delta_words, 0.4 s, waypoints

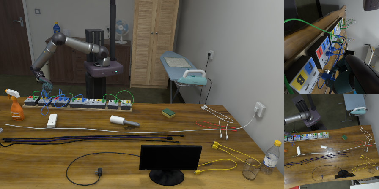R -701 788 1535, 3 70 -72, 100 0 4, 2, tips 18 36 124, 16 60 125, 7 45 62, -10 43 56, -22 42 51. Base. Camera 1647, 3 43 90, 100 -7 0

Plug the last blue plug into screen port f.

R right 1 down 10 away 1 ccw 2 tipleft 3 close 2t504534483i506466482m500500501r500500500l500500500 B500501500
